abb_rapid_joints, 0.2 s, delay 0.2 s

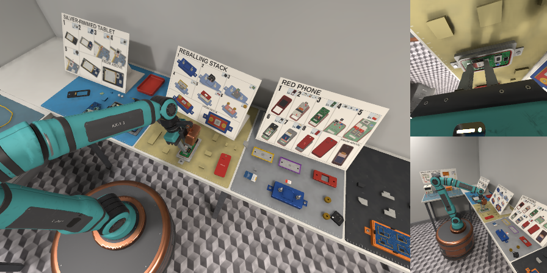R joints 7 -19 132 -24 62 82, 452 -128 37, 8 -37 -93, 98 20 0, 24. Camera 108 -433 780, 49 29 -82, 58 -81 6
MoveAbsJ [7.0,-18.7,131.5,-23.8,61.8,81.6], vmax, fine, tool0;
g_MoveTo 24.4;

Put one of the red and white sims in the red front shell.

MoveAbsJ [7.1,-18.5,131.9,-23.9,61.2,81.8], vmax, fine, tool0;
g_MoveTo 21.6;
